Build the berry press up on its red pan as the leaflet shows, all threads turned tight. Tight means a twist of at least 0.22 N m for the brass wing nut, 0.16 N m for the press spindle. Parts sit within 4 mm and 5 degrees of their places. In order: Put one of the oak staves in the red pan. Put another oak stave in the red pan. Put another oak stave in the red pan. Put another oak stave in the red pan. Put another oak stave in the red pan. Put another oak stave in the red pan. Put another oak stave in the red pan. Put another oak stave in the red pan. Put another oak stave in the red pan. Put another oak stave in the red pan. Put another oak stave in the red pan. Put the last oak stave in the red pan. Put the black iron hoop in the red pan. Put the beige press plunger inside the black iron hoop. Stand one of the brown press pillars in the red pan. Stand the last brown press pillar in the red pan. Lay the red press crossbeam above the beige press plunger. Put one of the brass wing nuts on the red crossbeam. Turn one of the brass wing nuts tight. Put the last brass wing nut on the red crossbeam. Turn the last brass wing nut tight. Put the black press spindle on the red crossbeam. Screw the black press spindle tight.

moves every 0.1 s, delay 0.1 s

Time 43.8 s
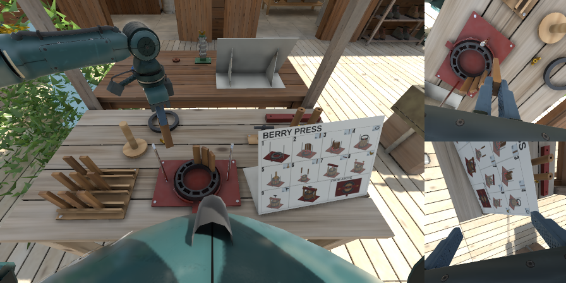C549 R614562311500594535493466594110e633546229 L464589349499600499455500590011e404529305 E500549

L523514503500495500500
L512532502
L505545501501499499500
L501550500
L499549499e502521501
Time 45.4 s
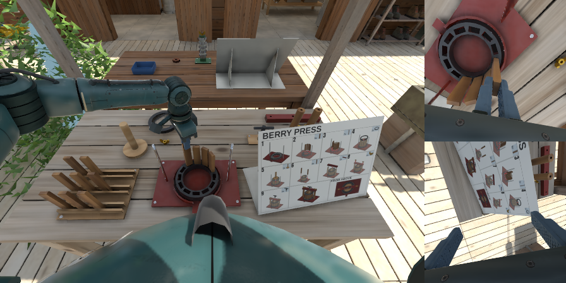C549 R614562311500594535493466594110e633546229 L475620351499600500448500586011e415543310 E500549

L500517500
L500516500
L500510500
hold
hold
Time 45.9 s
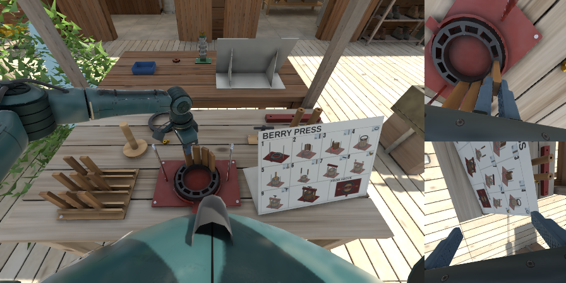C548 R614562311500594535493466594110e633546229 L475627351499600500448500586011e417547310 E500549

L500501500500500500517
hold
hold
hold
L501496500
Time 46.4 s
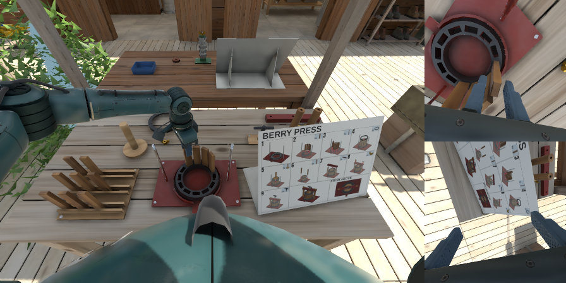C549 R614562311500594535493466594110e633546229 L475627351499600500448500586028e417548310 E500549

L500490500
L498481500
L493472501500501500500e492484499
Re500503502 L483473503500503500500e486482496
L468484504500506500500
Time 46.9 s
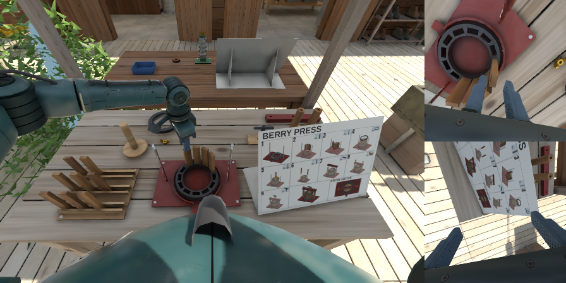C549 R614562311500594535493466594110e633546229 L473618351499600500449500586028e415544310 E500549

L456495503499508500500
L449500503500509500500
L448503498500510500500
L449504491500510500500e464497476
L450504484499510500500e465495474
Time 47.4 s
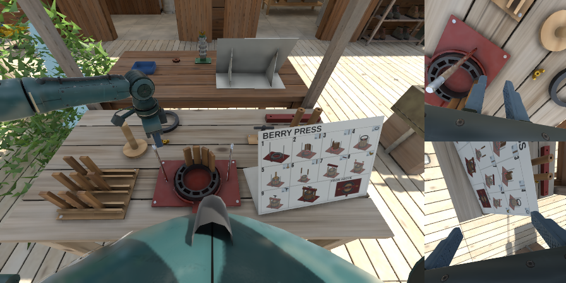C549 R614562311500594535493466594110e633547229 L449616351499600500464500593028e399541302 E500549

L452503478499510501500
L454503475500510501500
L454504474500510500500
L454504473500510500500
L454504474499509500500e474497462
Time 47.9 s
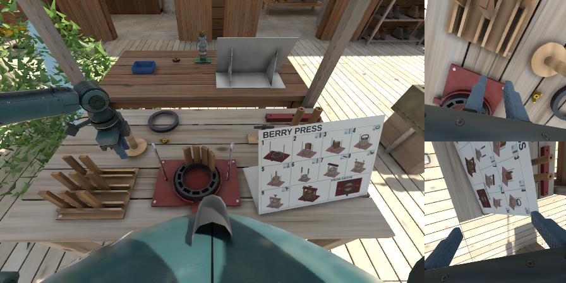C548 R614561311500594535493465594110e633547230 L424617339499600499482500598028e381539285 E500549

L456503474499509500500
L458503476500509500500
L465504480500507501500
L476502487500505501500
L488501493499503500500
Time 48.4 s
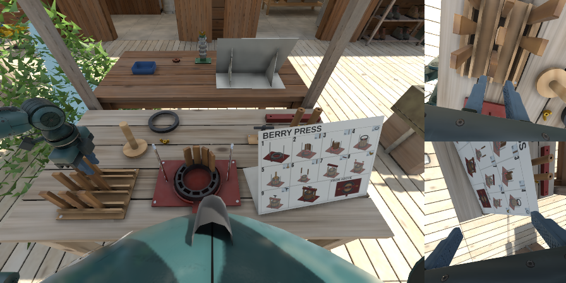C548 R614562311500594535493466594110e633547230 L403619327499600499497501600028e370539265 E500549

L495500497
hold
hold
hold
L501504500
L501508500
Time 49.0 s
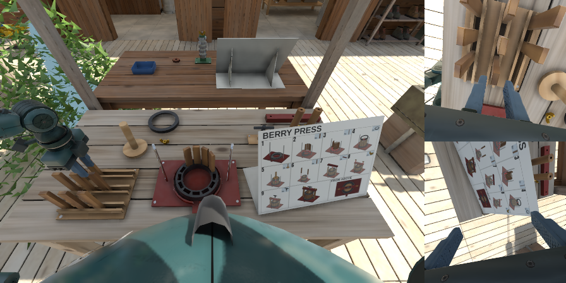C549 R614562311500594535493466594110e633547230 L400619325499600498498502600028e368539262 E500549

L501514500
L500517500
L500515500501499500500
L500510500
L500505500
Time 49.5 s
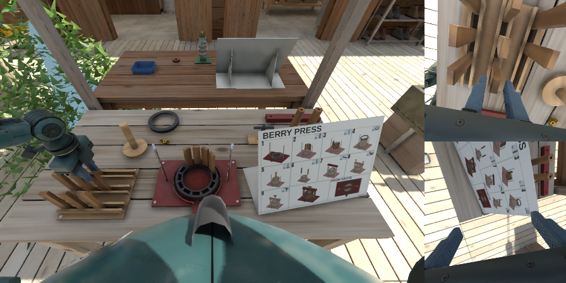C549 R614562311500594535493466594110e633547229 L401626325499600499498501600028e369541264 E500549

L500502500
hold
L500500500500501500472
hold
L500500500500500500500
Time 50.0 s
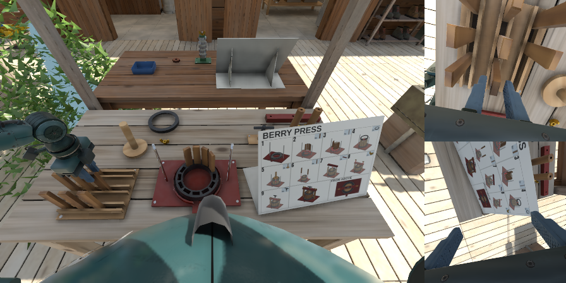C548 R614562311500594535493466594110e633547230 L401627325499600499498501600024e369541264 E500549

hold
hold
hold
L500499500
L500493500
L501484500
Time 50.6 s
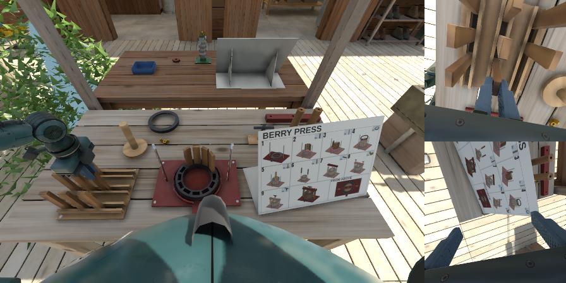C549 R614562311500594535493466594110e633547229 L401627325499600499498501600011e369541264 E500549

L503471502500499500500
L508461505500496500500
L519463512500491500500e504489513
L531471519499485500500e512489526
L538478524499482500500
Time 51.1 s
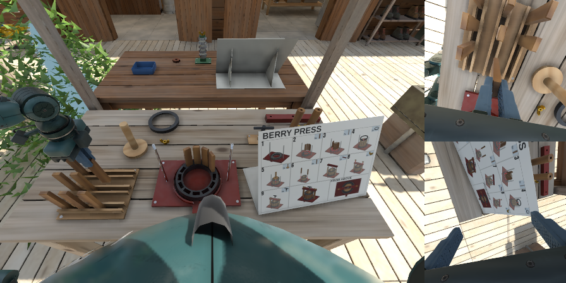C548 R614562311500594535493465594110e633547230 L406611329499600499489500599011e369538265 E500549

L540481525500481500500
L541482524500481500500
L541481523501481500500
L542481519501481500500
L543482515500481500500e526490530
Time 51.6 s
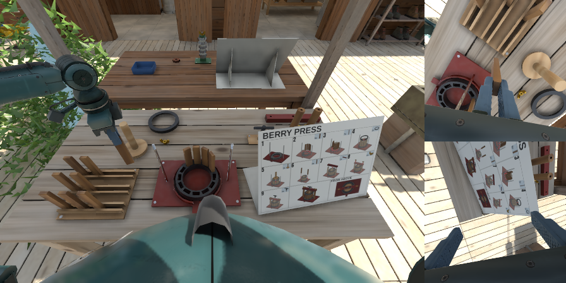C549 R614562311500594535493466594110e633547229 L428601341499600499455500589011e379534283 E500549

L545482511500481500500e527489528
L545482507500481500500e526490524
L546482503501480499500e527491522
L546482500500480499500e529489521
L546484498500481500500
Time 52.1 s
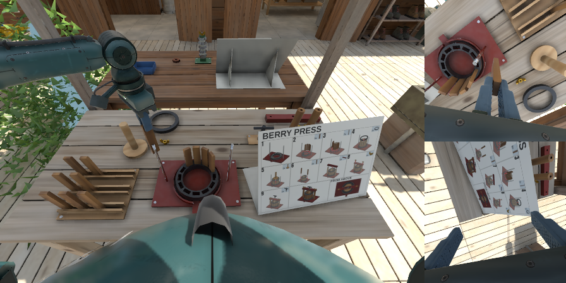C549 R614562311500594534493466594110e633547229 L452591346499600500427499568011e393529297 E500549

L543488497500483500500
L533503497500487500500
L521519499500491499500
L509537499
L503548500e504520504
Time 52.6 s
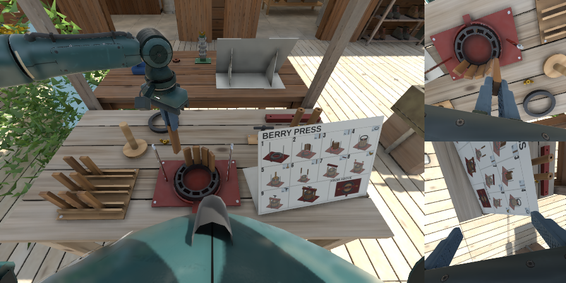C548 R614562311500594535493466594110e633547229 L469593345499600499412500548011e406528305 E500549

L500552500
L500548500
L500536500
L500522500
L500510500
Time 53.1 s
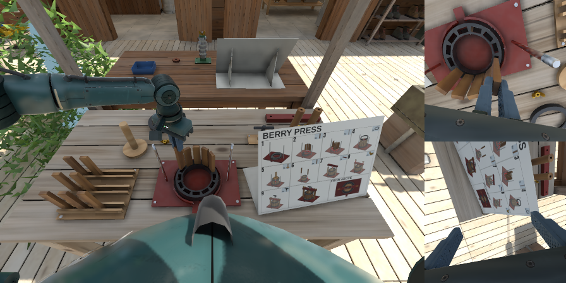C549 R614562311500594535493466594110e633547229 L470616345499600499413500549011e408539307 E500549

hold
L500500500
hold
L500500500
L500503500500499501500
L499508500
L499512500
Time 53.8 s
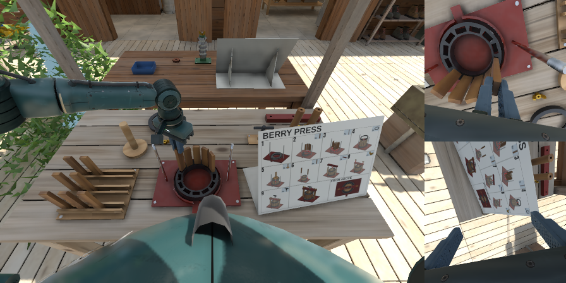C548 R614562311500594535493466594110e633547230 L470619345499600499412499548011e408541307 E500549

L500515500501500500500
L500516500
L500516500
L500510500e503503501
Le502499501
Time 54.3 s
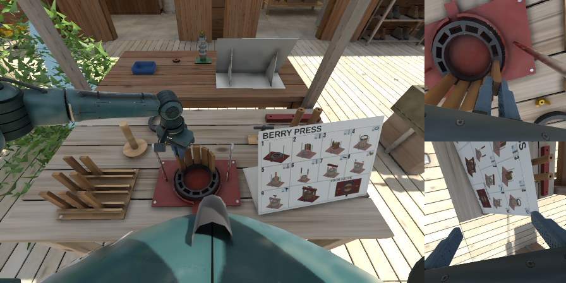C549 R614562311500594535493466594110e633547229 L469626345498600500412499548011e409545307 E500549

hold
hold
L500500500500500500517
hold
hold
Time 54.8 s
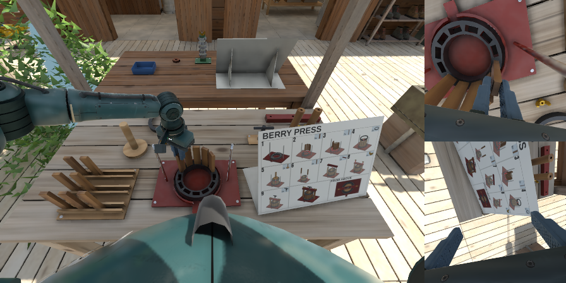C549 R614562311500594535493466594110e633547229 L469627345498600500412499548020e410545307 E500549

hold
L500499500
L500494500
L499486501
L496476502500502500500
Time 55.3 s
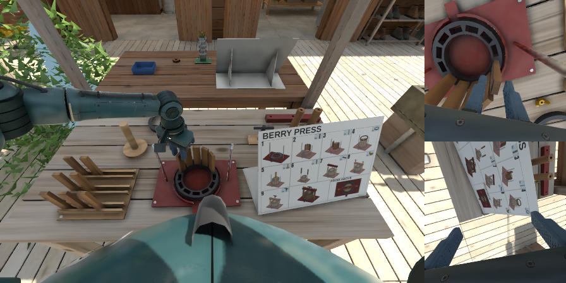C549 R614562311500594535493466594110e633547229 L469625344498600500412499548028e410545307 E500549

L490470504501504499500
L476478507503508498500
L463489512504512497500e471492484
L456499513504515496500e467496479
L454501513505517495500
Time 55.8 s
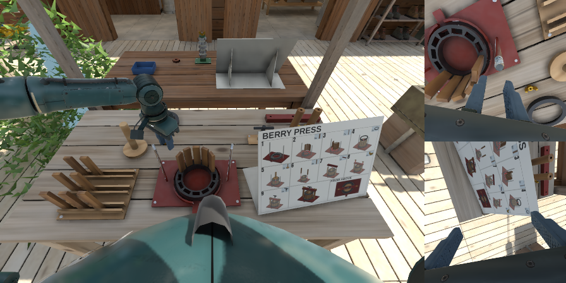C548 R614562311500594535493466594110e633547229 L458615349502600504420499560028e400539303 E500549

L454503506505517495500
L456503497504517494500
L459503487504518494500
L462503478504518494500
L465503470503517494500
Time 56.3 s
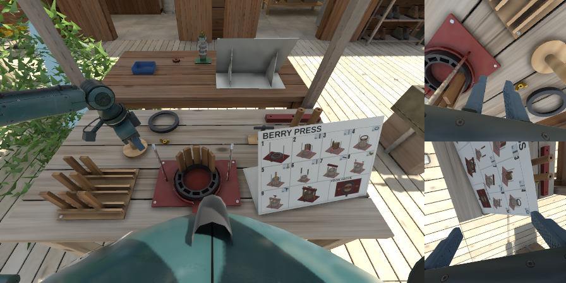C549 R614562311500594535493466594110e633547229 L434616347515598509443501582028e383541287 E500549

L467503464502517493500
L468504461502517493500
L467504460502517493500
L467503459502517493500
L468503459502518493500
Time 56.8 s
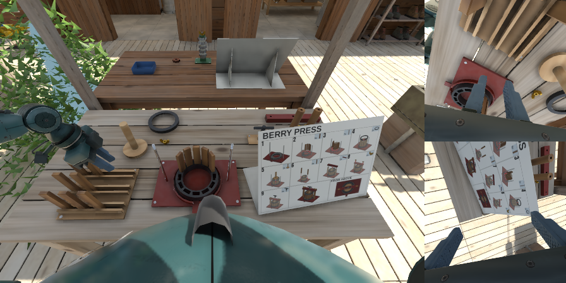C549 R614562311500594535493466594110e633547229 L417618327530595506471503596028e369542262 E500549

L469503462502517494500
L472503465502515495500
L479502474501511496500
L487501484501507497500
L494501493500504498500
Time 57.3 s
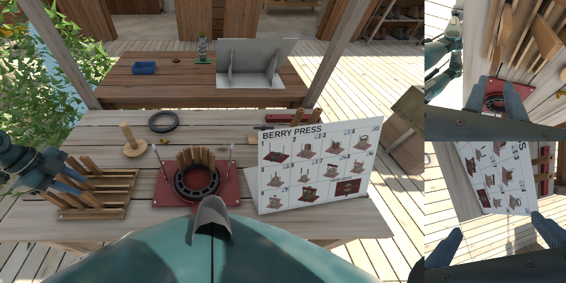C548 R614562311500594535493465594110e633547230 L403619310541591500496501600028e364540242 E500549

hold
hold
L500500500
hold
L500504500
L500508500
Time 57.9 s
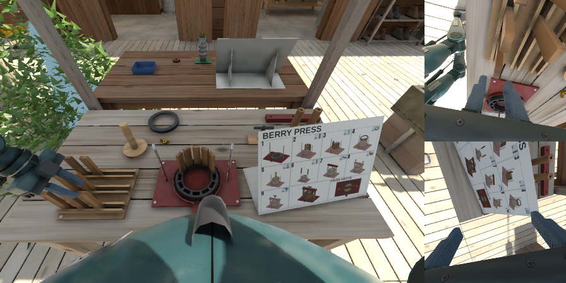C548 R614562311500594535493466594110e633547229 L402619309542591499498502600028e364539241 E500549

L500514500
L500516501
L500515500
L500511500500500501500
L500506500
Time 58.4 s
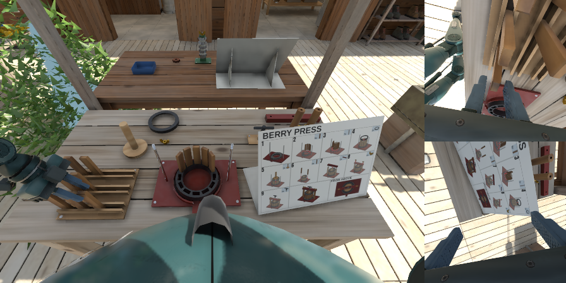C549 R614562311500594535493466594110e633547229 L402627308542591499498502600028e365540244 E500549

hold
hold
L500500500500500500472
hold
hold
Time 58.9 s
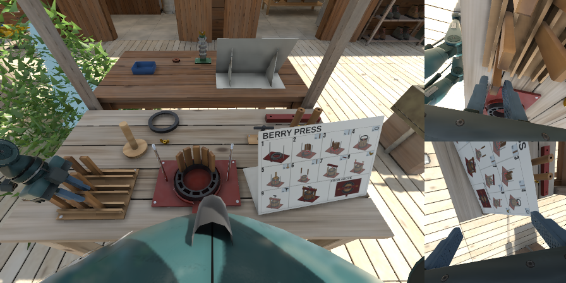C548 R614562311500594535493466594110e633547229 L402628308541591499498502600020e365541244 E500549

hold
hold
hold
L500498500
L500493500
L501485500
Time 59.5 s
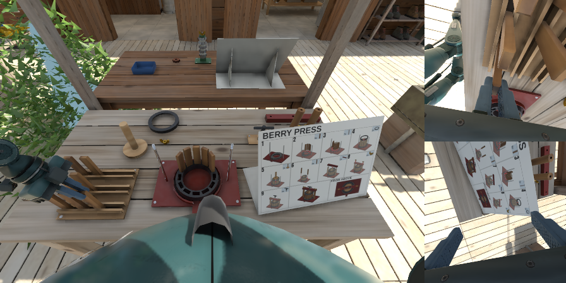C549 R614562311500594535493466594110e633547229 L402627308541591499498502600011e365541244 E500549

L503473500500498500500
L507463501500496500500
L516465502500491500500
L524474504500486500500
L529483504500482499500
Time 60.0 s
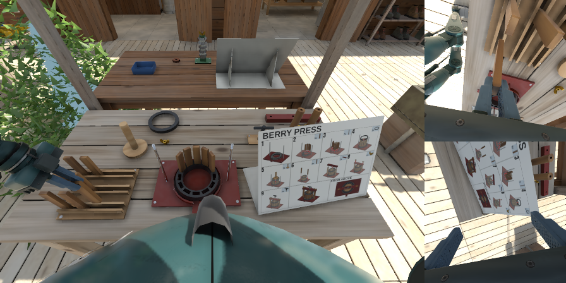C548 R614562311500594535493466594110e633547230 L407612309540591504488501599011e364538239 E500549

L531487505501481499500
L531488504500482500500
L531488504500482500500
L530488505500481499500
L530488505500481499500
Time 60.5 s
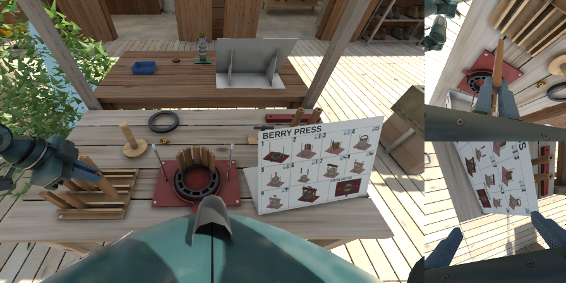C549 R614562311500594535493466594110e633547229 L423605312536592518456500590011e364538239 E500549

L530488505500481500500
L530489506500481500500
L528489509500481499500e503499529
L527488511500481499500e506497534
L527488512500481500500e508497539
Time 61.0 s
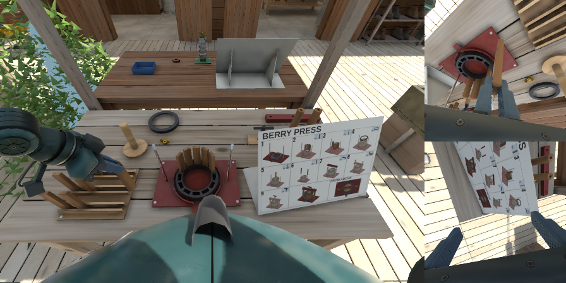C549 R614563311500594535493465594110e633547229 L438599316528591530428500570011e365540249 E500549

L526489513500481500500e512497542
L525488515500481500500
L524488516500481500500
L524489518500481500500
L524488519501481499500
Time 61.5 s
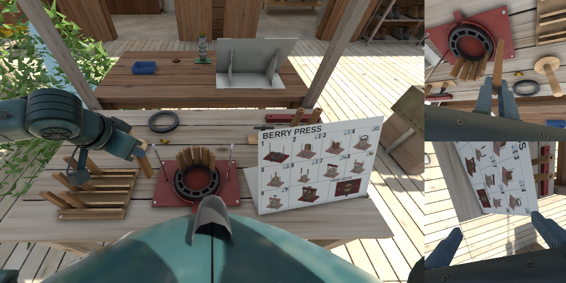C548 R614562311500594535493466594110e633547229 L452592324516591538409499541011e372537272 E500549

L522488520501481499500
L522489520500481500500
L522492519500482500500
L521497518500484500500
L515509514500488500500
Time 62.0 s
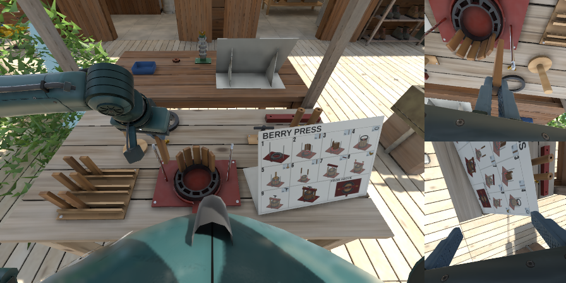C549 R614562311500594534493466594110e633547229 L464587334502591542400499508011e387535292 E500549

L509523509500491500500
Re500501500 L504538504e509517507
L501548501e503521502
L500550500e504523501
L500546499e503522500
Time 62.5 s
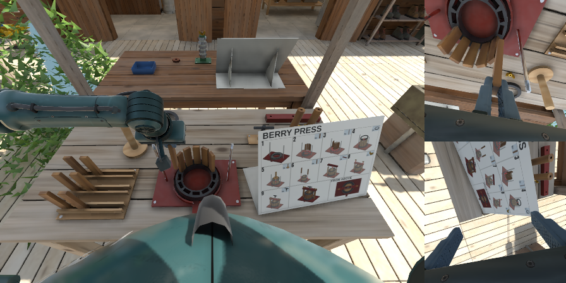C549 R614562311500594534493466594110e633547230 L467604338498591542400499497011e395541299 E500549

L500534499
L499521500
L500509500
hold
hold
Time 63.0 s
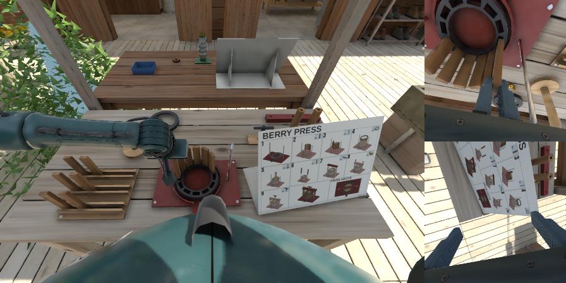C549 R614562311500594535493466594110e633547229 L467618338498591542400499498011e397549299 E500549

hold
L500503500
L500508499500500499500
L500513499
L499515500
L500516500
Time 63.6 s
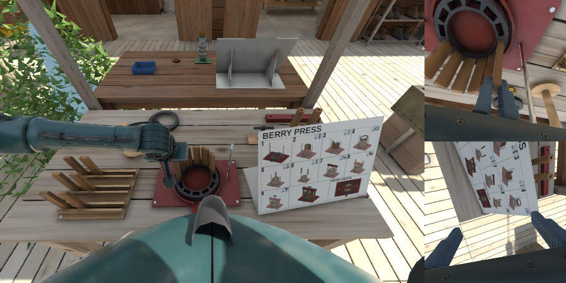C548 R614562311500594535493466594110e633547230 L467622337499591542400500498011e397551299 E500549

L500515500
L500509500
L500503500
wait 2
L500500500500500500517
hold
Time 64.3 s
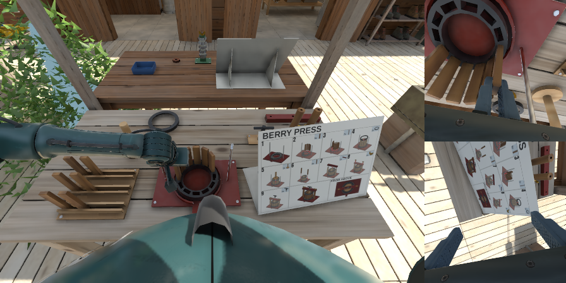C548 R614562311500594535493466594110e633547230 L467626337499591542400500498011e397554299 E500549

hold
hold
hold
hold
L500496500
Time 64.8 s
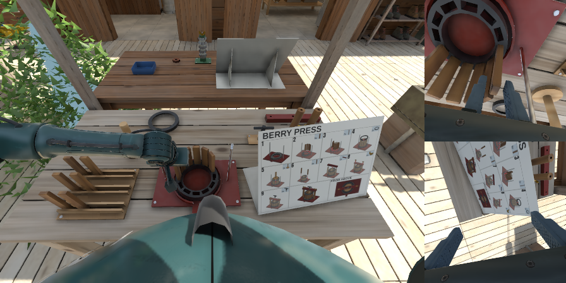C549 R614562311500594535493466594110e633547229 L467626337499591542400500498028e397554299 E500549

L500489500
L500476500e499486502
L500462500e497478502
L500451501e496474501
L499446501e494473499
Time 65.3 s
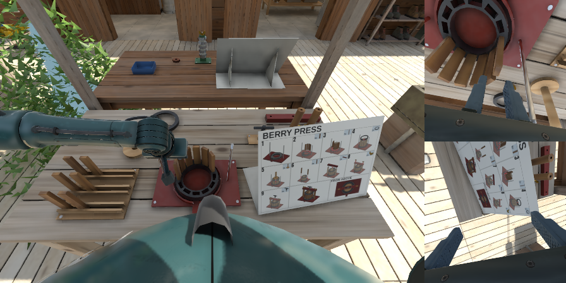C549 R614562311500594534493466594110e633547230 L467614337499591542400500498028e396548299 E500549

L495447501500502500500e490472495
L486453501500507501500
L476465502500513501500
L468479503500517500500
L464492503500519500500
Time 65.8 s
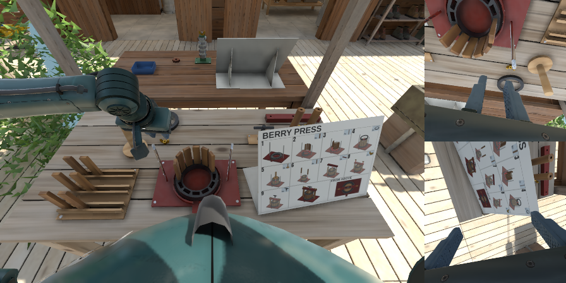C549 R614562311500594535493466594110e633547230 L460590338504591542401499511028e388536293 E500549

L464500503500519500500
L464505503500519500500
L464508503500520500500
L465511503500520500500
L466514503500520500500
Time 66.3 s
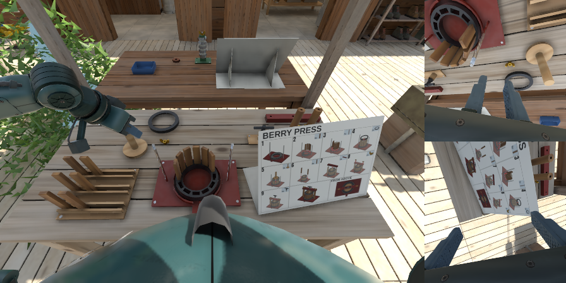C548 R614562311500594535493465594110e633547230 L441592340519591537411500545028e373537273 E500549

L467516502500520501500
L467517501500520501500
L467518501500520500500
L467518502500520500500
L466518502500520500500
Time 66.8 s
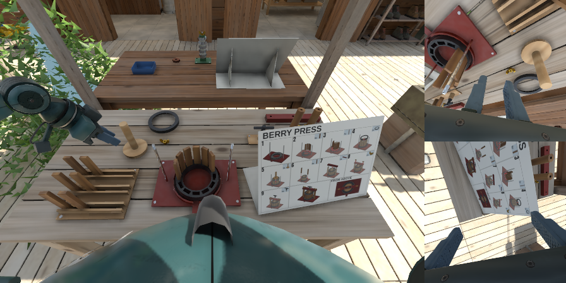C548 R614562311500594535493465594110e633547230 L423601340531591527433501574028e368539261 E500549

L466518501500520500500e499500498
L466518501500520501500
L466517501501520501500
L467518501500520500500
L466518501500520500500
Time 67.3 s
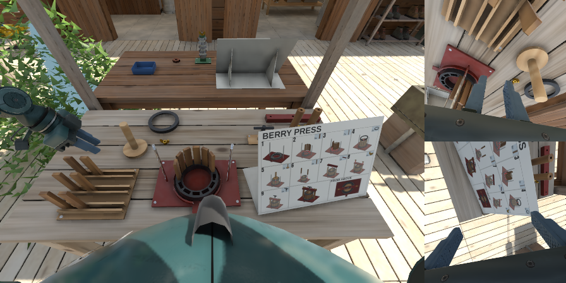C549 R614562311500594535493466594110e633547229 L405610340539591514463501593028e368541261 E500549

L467518502500520501500
L469517501501519501500
L474514501501515500500
L481510500500510500500
L489505500500506500500
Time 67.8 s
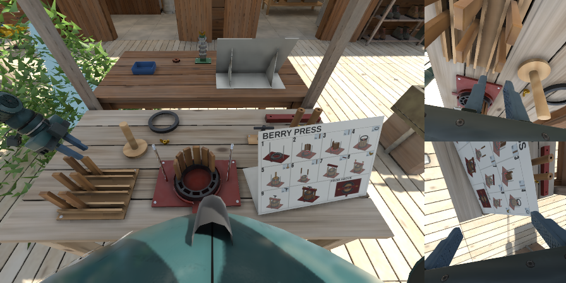C549 R614562311500594535493466594110e633547229 L389619341542591501494501600028e371545268 E500549

L496502500
hold
L500500500500500501500
hold
hold
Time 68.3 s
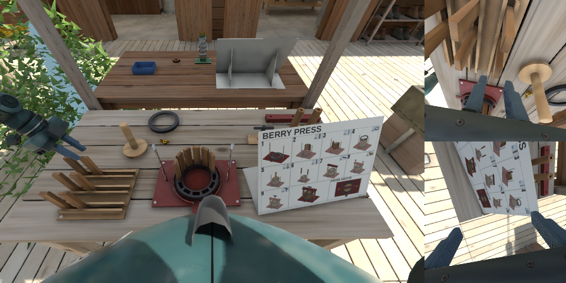C549 R614562311500594535493466594110e633547229 L388620341542591499498502600028e372546269 E500549

L500504500
L499509500
L499514501
L500516501
L501515500
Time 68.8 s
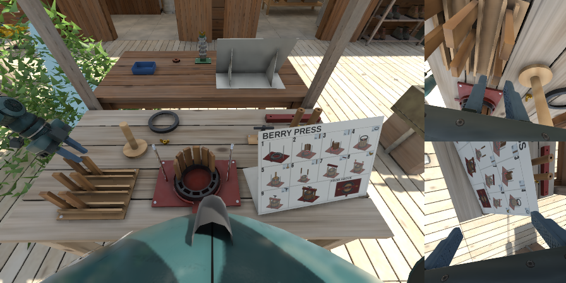C548 R614562311500594535493466594110e633547229 L387624341542591499498502600028e372547270 E500549

L500511500
L500506500
hold
hold
L500500500500500500472
hold
